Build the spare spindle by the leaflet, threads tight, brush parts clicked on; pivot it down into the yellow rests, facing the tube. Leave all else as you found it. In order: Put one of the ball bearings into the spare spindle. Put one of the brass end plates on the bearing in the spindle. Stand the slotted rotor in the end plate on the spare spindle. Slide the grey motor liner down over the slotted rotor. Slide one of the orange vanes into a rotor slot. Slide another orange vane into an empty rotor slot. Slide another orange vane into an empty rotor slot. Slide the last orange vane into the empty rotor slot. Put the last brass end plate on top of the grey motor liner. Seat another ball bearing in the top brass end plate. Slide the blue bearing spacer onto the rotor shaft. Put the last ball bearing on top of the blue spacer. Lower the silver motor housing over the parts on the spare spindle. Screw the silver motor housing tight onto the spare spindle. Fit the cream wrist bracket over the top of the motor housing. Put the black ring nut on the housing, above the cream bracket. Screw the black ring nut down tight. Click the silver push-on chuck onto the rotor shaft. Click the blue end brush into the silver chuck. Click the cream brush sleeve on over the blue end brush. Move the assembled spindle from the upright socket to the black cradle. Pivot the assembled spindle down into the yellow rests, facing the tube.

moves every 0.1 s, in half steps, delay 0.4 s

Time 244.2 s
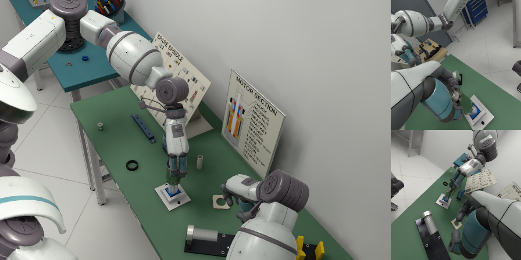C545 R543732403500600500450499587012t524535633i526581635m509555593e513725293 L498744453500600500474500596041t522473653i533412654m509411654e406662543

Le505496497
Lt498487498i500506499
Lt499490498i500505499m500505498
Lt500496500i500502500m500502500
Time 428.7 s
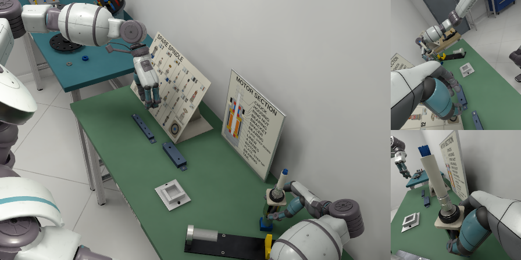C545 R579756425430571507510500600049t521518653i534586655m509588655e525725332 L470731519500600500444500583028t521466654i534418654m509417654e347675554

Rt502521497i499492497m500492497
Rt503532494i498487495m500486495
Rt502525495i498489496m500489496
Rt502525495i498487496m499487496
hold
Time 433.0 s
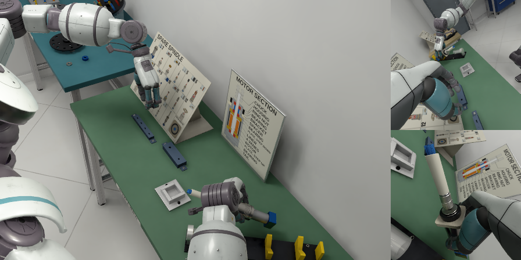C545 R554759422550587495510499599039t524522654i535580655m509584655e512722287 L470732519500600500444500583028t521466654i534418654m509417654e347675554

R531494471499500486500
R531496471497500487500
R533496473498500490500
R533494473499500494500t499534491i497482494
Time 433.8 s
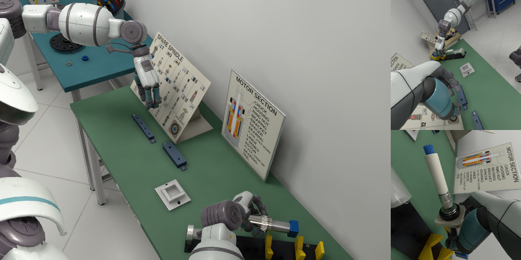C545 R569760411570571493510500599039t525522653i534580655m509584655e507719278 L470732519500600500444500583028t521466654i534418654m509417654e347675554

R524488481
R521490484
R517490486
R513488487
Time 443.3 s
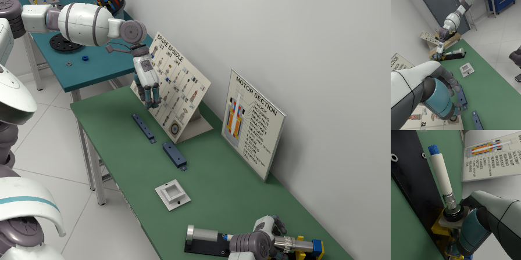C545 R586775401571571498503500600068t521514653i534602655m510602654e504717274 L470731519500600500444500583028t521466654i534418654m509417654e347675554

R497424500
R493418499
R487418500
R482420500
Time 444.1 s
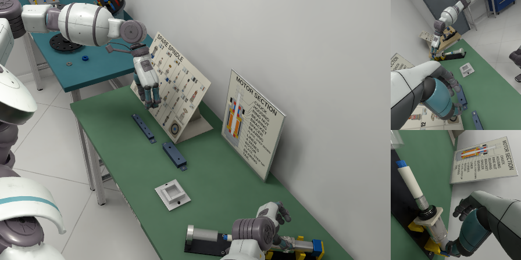C545 R585754401571571498503500600068t521514653i534602655m510602654e505709272 L470731519500600500444500583028t521466654i534418654m509417654e347675554

R473446501
R482460500
R489476501
R496490499
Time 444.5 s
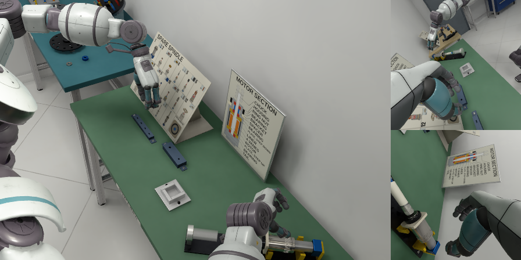C545 R579737401571571498503500600068t521514653i534602655m510602654e505704270 L470732519500600500444500583028t521466654i534418654m509417654e347675554

hold
R500500500
hold
hold
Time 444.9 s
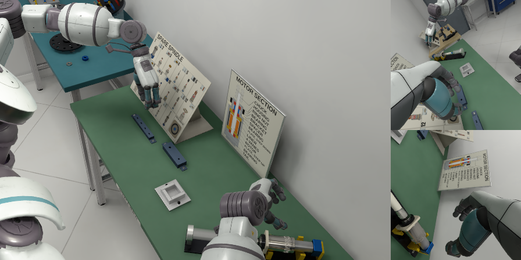C545 R574728401571571498503500600068t521514653i534602655m510602654e506701269 L470731519500600500444500583028t521466654i534418654m509417654e347675554

hold
hold
hold
hold
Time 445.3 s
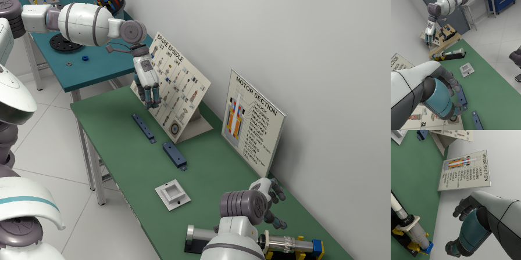C545 R574728401571571498503500600068t521514653i534602655m510602654e506700269 L470731519500600500444500583028t521466654i534418654m509417654e347675554

hold
hold
hold
hold
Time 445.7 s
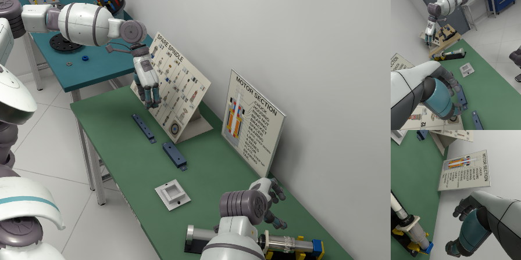C545 R574728401571571498503500600068t521514653i534602655m510602654e506700269 L470731519500600500444500583028t521466654i534418654m509417654e347675554

done
